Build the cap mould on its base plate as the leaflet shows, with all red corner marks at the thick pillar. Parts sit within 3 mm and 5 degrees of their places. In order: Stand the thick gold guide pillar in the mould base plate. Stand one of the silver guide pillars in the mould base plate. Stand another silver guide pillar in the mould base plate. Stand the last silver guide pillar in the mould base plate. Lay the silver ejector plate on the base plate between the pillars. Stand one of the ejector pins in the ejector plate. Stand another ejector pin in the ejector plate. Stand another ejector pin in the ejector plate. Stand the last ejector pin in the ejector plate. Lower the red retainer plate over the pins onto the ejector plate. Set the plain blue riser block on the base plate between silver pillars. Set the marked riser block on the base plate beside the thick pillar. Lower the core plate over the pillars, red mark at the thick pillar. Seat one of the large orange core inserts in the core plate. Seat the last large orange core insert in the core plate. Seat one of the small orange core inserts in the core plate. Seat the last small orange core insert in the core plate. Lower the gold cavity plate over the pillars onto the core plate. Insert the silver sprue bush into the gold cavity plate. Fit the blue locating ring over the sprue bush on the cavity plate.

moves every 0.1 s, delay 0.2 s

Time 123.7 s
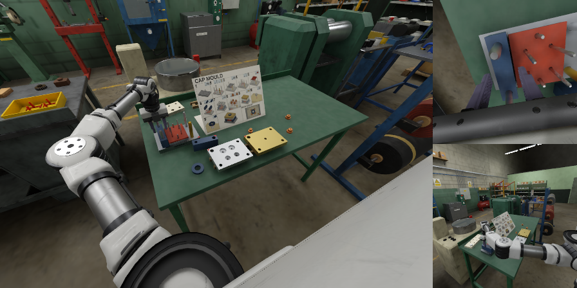C547 R435622392500600502588499547047e426565301 E474547

R519467497500482499500
R521473498500481500500e505482500
R524479498500481500500e506483502
R527483497500481500500e506486503
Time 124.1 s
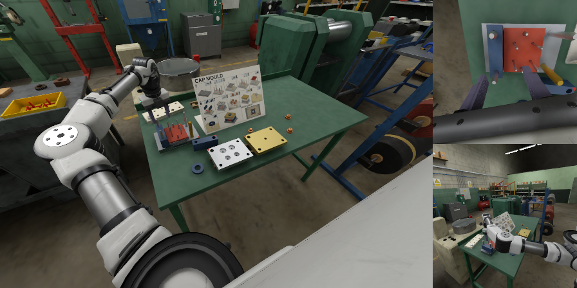C547 R443608391500600502574499567060e428558301 E474547

R529488496499481499500e506490503
R531491496500481499500
R534495496500482500500
R536498496500482500500
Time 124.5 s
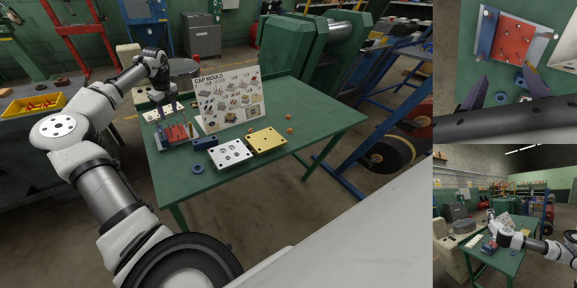C547 R455603389500600501553499585060e430553302 E474547

R536501497500481499500
R534504497500481499500e508495506
R532507496500481499500
R530510496500481500500
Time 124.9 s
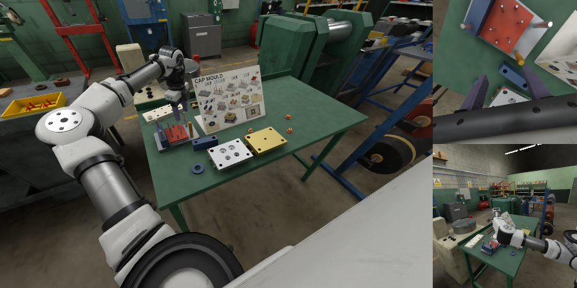C547 R469603387500600501528499596060e433551304 E474547

R527516497500482500500
R525520498500482499500
R521525498500481499500
R518529498500481500500e504507506
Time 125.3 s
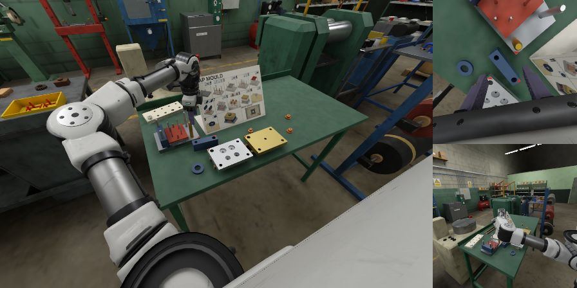C547 R482610385500600501498499600060e436552307 E474547

R516536498500482500500e504510507
R515540498500483500500e503515507
R511539498500487499500e502515506
R506531500501492500500e501513504
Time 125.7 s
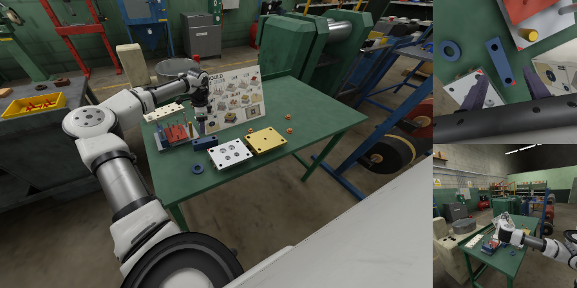C547 R488623385500600500475500597060e438557310 E474547

R502518500e500508502
hold
R500500500
hold
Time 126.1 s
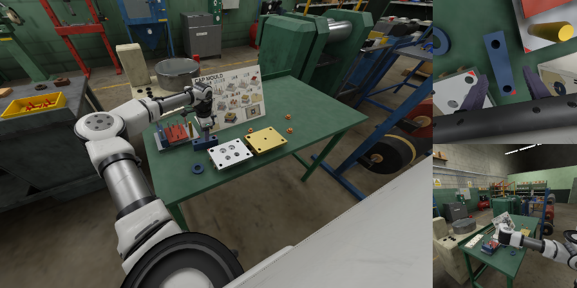C547 R490632384500600501468499595060e438561311 E474547

R500501500
R499507498
R499514496
R499518497
R500519499
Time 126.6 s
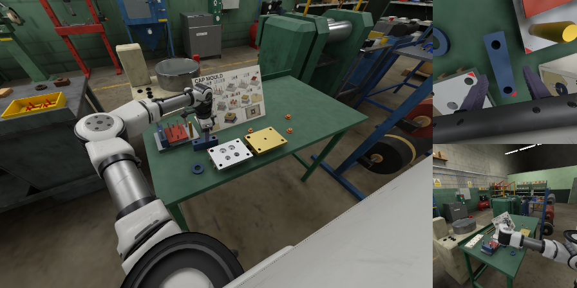C547 R490635384500600501468499595060e437562311 E474547

R500518500
R500517500500500500460
R500512500500500500460
R500506500500500500460
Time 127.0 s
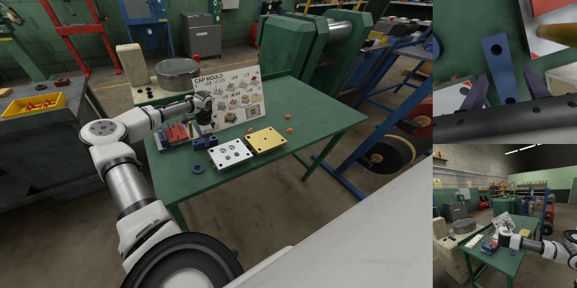C547 R490643383500600501468499595060e437566311 E474547

hold
hold
R500500500500500500460
R500500500500500500464
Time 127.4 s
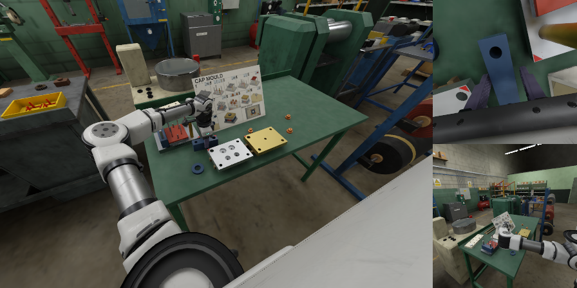C547 R490644383500600501468499595036e437567312 E474547

hold
hold
R500488500501501500500e500491499
R499474498501503500500e498483496
R497457494501509500500e494475490
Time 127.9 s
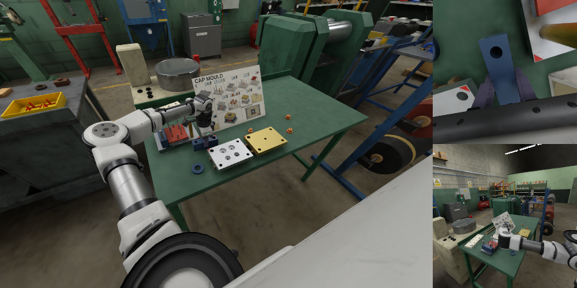C547 R490644383500600500468500595034e437567311 E474547

R495444487500515500500
R493446484500518500500
R492454484500519500500
R492462485500519500500
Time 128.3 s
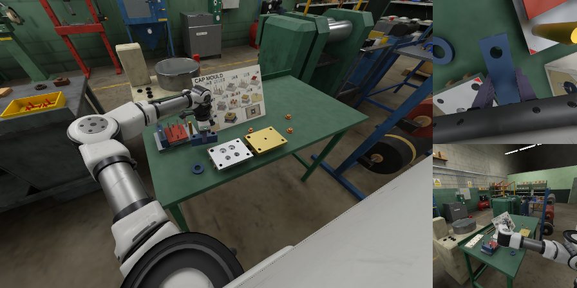C547 R488628379500600501483499599034e434557306 E474547

R492463487500519500500e493484487
R492465491500520500500e495485489
R491468495500520501500e497489492
R491473500500519500500e499493496
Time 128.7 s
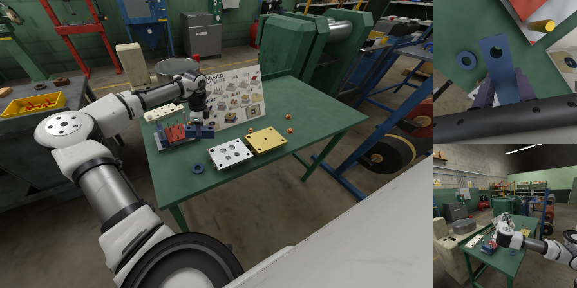C547 R484614374500600501511499599034e430552300 E474547

R490476504500519500500e500495498
R489479508500519500500e503496502
R490481513500519500500e505499505
R489485518500519500500e508501509
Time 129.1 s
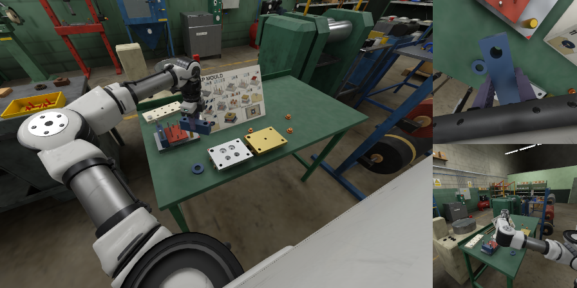C547 R480604375500600500542499591034e430550299 E474547

R488488523500519501500e510503511
R488492527500519501500e514503515
R488494531500519500500e517504517
R487497533500519500500e520506520
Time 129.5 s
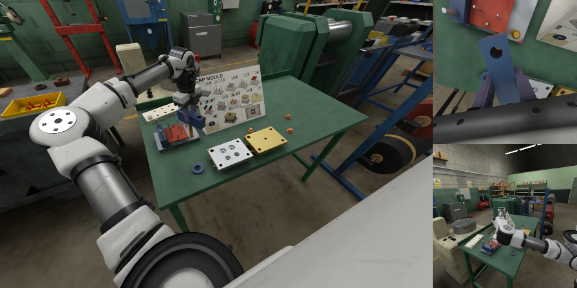C547 R475601383500600500563500577034e434552305 E474547

R487499534501519500500e522507521
R487502533501519501500e524508521
R488505530501517501500e525508521
R492509523500513501500e521509515
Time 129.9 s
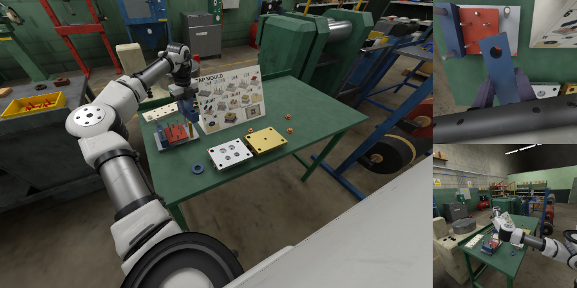C547 R469603399501600500584499554034e443556313 E474547

R495510514500508501500e514507510
R498505506501504500500e505504504
R499498501501501500500e501500501
Re500498500
